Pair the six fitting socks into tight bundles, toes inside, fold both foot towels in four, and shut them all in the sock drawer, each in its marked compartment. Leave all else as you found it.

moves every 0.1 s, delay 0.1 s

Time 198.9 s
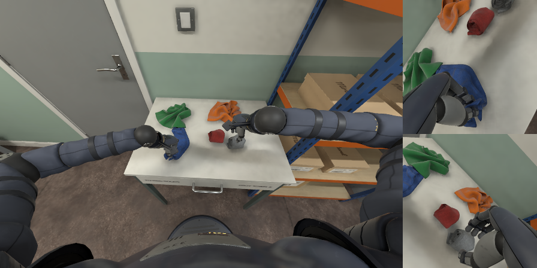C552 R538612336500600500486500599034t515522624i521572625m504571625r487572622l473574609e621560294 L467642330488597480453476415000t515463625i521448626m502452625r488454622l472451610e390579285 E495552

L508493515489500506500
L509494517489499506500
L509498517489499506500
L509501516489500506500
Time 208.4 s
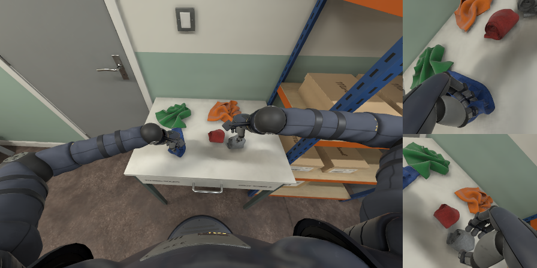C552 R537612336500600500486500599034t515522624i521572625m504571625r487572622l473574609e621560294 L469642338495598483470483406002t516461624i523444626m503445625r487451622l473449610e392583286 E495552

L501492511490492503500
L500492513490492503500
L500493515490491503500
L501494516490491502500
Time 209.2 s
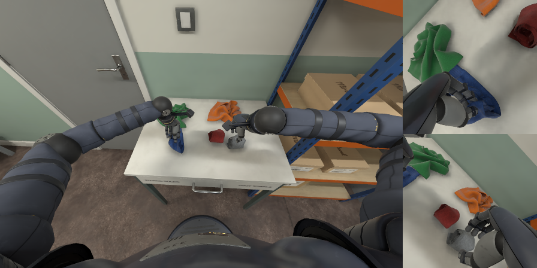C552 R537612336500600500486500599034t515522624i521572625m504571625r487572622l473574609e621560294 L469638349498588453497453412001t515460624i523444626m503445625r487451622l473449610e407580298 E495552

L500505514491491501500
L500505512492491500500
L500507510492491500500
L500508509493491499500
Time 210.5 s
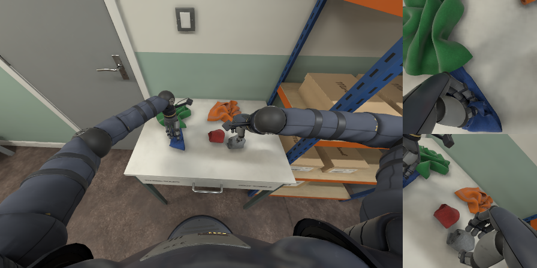C552 R538612336500600500486500599034t515522624i521572625m504571625r487572622l473574609e621560294 L470646357517574435520433429001t515460624i523444626m503445625r487451622l473449610e422583304 E495552

hold
L500497498t505468483i497519491m501508496r500499500l499498500e496496500
L501493496501500500500t502484492i497507496m501499498r500491501l499494500
L501491497t501508499i500490499m501487500r500484501l499480501
L501491499502500499500t502520501i503485500m501484501r500482500l500478500
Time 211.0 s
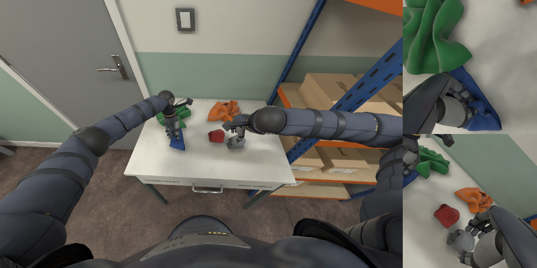C552 R537612336500600500486500599034t515522624i521572625m504571625r487572622l473574609e621560294 L470645356517575436520433428003t514460623i519442625m504442625r487445622l472445610e420582304 E495552

L500490503503500500500t501523502i502483500m500484501r501489499
L499490506504500501500t500515501i501490500m500491500r500491499l501492499
L498490508505500501500t500505500i500497500m500497500r500493500
L498490507506500501500
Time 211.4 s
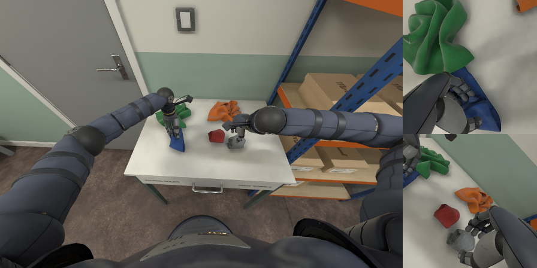C552 R537612336500600500486500599034t515522624i521572625m504571625r487572622l473574609e621560294 L470640358517578439520437425042t515481624i521425625m504425625r487428621l472424610e418580304 E495552

L498489504508500502500t500499500m500501500
L500489500510500503500
L500488497511500503500
L501488496512500503500
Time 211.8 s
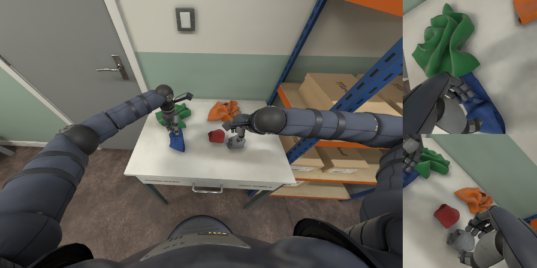C552 R538612336500600500486500599034t515522624i521572625m504571625r487572622l473574609e621560294 L469636359514586450522448417040t515481624i521426625m504425625r487425622l472424609e413578302 E495552

L501489495512500503500
L502490493511500503500
L502490492511500503500
L502490491511500503500e489494496
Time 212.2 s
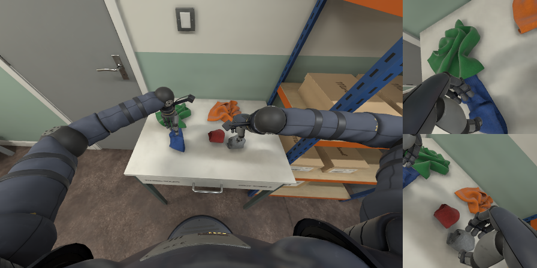C552 R538612336500600500486500599034t515522624i521572625m504571625r487572622l473574609e621560294 L470631358509594467525465409040t515481624i521426625m504426625r487425622l472424609e407577300 E495552

L503491490509500503500
L502492491508500502500
L501496495
L500499498501500501500
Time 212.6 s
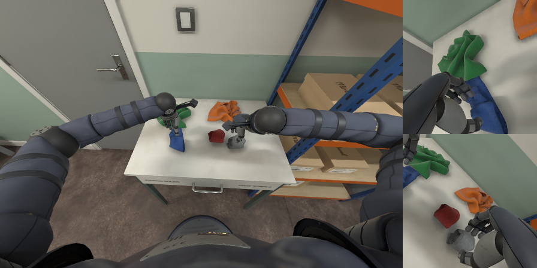C552 R537612336500600500486500599034t515522624i521572625m504571625r487572622l473574609e621560294 L471628354506598480525479406040t515481624i521426625m504426625r487425622l472424609e404575299 E495552

hold
hold
L500500497501503499500t500501500i500499500m500499500r500499500l500499500
L500500494503507499500
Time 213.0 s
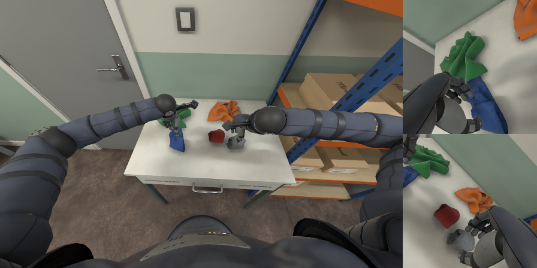C552 R537612336500600500486500599034t515522624i521572625m504571625r487572622l473574609e621560294 L471628354505598480525480405040t515481624i521426625m504426625r487425622l472424609e404575298 E495552

L499502492504509500500l500499500
L499503491504510500500
L499505491504510500500
L499506491504510500500
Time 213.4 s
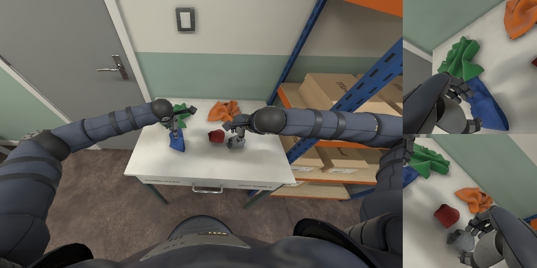C552 R537612336500600500486500599034t515522624i521572625m504571625r487572622l473574609e621560294 L470629351503599486512485402042t515481624i521425625m504425625r487424622l472423609e399576295 E495552

L499508491504511500500
L498509492505512500500
L499510492505512500500
L499511493505511500500
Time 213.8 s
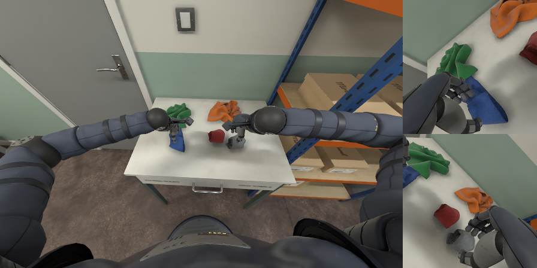C552 R537612336500600500486500599034t515522624i521572625m504571625r487572622l473574609e621560294 L470632348501600492495492400042t515481624i521425625m504425625r487424622l472423609e394578290 E495552

L499512494505511499500
L499514495505511499500
L499516495505508499500e493505491
L499518496506504499500e495508491
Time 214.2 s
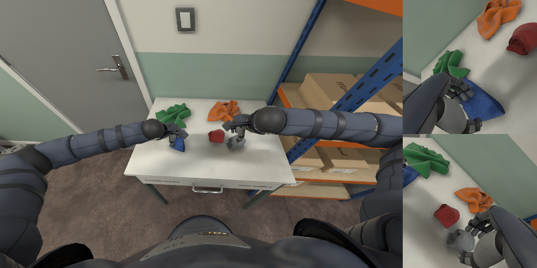C552 R537612336500600500486500599034t515522624i521572625m504571625r487572622l473574609e621560294 L469638345501600500478500402042t515482624i521425625m504425625r487424622l472422609e390580286 E495552

L499521497507501499500e497514489
L499522497507500498500e499516489
L500514498e499510493
L500505499502500499500e500503498
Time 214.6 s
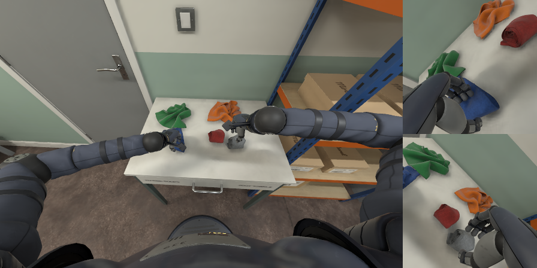C552 R538612336500600500486500599034t515522624i521572625m504571625r487572622l473574609e621560294 L469647344503600510476510403042t515482624i521425625m504424625r487424622l472422609e390586282 E495552

Le501501500
hold
hold
hold
